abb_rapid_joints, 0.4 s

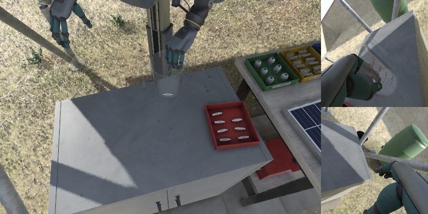R joints 107 20 -84 108 -108 95 -93, 435 14 248, 0 0 -100, 100 0 0, 96, tips 15 -12 123, 21 106 124, 4 106 125, -13 107 122, -28 104 102. L joints 89 125 -93 144 76 -42 10, 302 319 141, 17 2 -99, -96 23 -16, 0, tips 19 -41 124, 22 -55 125, 3 -49 124, -12 -50 121, -26 -54 109. Torso joints 792. Camera 755 562 650, -44 -31 -84, -52 85 -4
T_ROB_R: MoveAbsJ [107.5,19.5,-84.3,107.7,-107.8,94.5,-93.5], vmax, fine, tool0;
T_ROB_R: g_MoveTo 96.0;
T_ROB_R: Set_thumb [14.9,-12.0,123.1];
T_ROB_R: Set_index [21.1,105.6,124.2];
T_ROB_R: Set_middle [3.9,106.3,125.3];
T_ROB_R: Set_ring [-12.6,106.7,121.6];
T_ROB_R: Set_little [-28.2,104.3,102.2];
T_ROB_L: MoveAbsJ [88.8,124.6,-93.5,144.2,76.2,-41.5,10.0], vmax, fine, tool0;
T_ROB_L: g_MoveTo 0.0;
T_ROB_L: Set_thumb [18.6,-40.8,123.7];
T_ROB_L: Set_index [21.8,-54.8,125.3];
T_ROB_L: Set_middle [3.2,-49.5,124.2];
T_ROB_L: Set_ring [-12.1,-49.5,121.4];
T_ROB_L: Set_little [-26.2,-53.6,109.0];
Set_torso [791.5];

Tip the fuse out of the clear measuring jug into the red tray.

T_ROB_L: MoveAbsJ [87.6,125.1,-91.4,140.4,86.6,-41.7,-1.9], vmax, fine, tool0;
T_ROB_L: Set_thumb [16.7,-71.7,107.7];
T_ROB_L: Set_index [19.7,-35.8,115.8];
T_ROB_L: Set_middle [4.1,-44.1,121.3];
T_ROB_L: Set_ring [-11.8,-45.9,120.2];
T_ROB_L: Set_little [-27.0,-52.5,108.7];
